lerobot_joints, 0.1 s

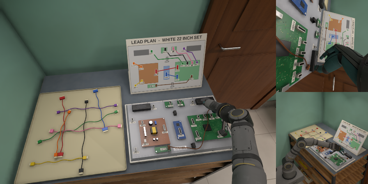R joints 18 29 -13 81 54 34 -116, 616 -221 935, 40 -46 -79, 77 64 1, 15, tips 13 20 104, 13 59 105, 6 37 63. Torso joints 424. Base. Camera 258 172 1601, 58 -7 -81, -12 -99 0
{"j1.pos": 18.0, "j2.pos": 28.6, "j3.pos": -12.8, "j4.pos": 80.9, "j5.pos": 54.2, "j6.pos": 34.5, "j7.pos": -115.6, "grip.pos": 19, "thumb_x.pos": 12.9, "thumb_y.pos": 19.9, "thumb_z.pos": 104.3, "index_x.pos": 12.7, "index_y.pos": 59.0, "index_z.pos": 105.1, "middle_x.pos": 5.7, "middle_y.pos": 37.0, "middle_z.pos": 62.6, "t1.pos": 424.3, "forward.pos": 0.0, "left.pos": 0.0, "turn_left.pos": 0.0}

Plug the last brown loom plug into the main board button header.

{"j1.pos": 24.1, "j2.pos": 39.7, "j3.pos": -10.5, "j4.pos": 67.9, "j5.pos": 56.4, "j6.pos": 41.7, "j7.pos": -121.2, "grip.pos": 19, "thumb_x.pos": 13.6, "thumb_y.pos": 19.7, "thumb_z.pos": 104.3, "index_x.pos": 12.6, "index_y.pos": 59.6, "index_z.pos": 104.9, "middle_x.pos": 5.7, "middle_y.pos": 37.0, "middle_z.pos": 62.8, "t1.pos": 424.3, "forward.pos": 0.0, "left.pos": 0.0, "turn_left.pos": 0.0}
